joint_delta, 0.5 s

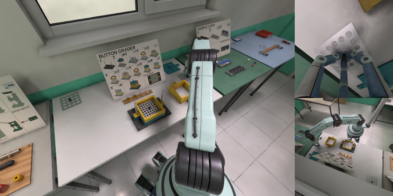R joints 66 61 45 10 70 -70, 253 -631 19, 0 0 -100, 100 2 0, 11, tips 0 -13 147, 12 7 147, -11 6 147. Torso joints 186. Base. Camera 26 150 631, 41 -50 -77, -77 -63 0

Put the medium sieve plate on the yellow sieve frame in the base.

R502491501500508500503t500523486i472484479m526485479
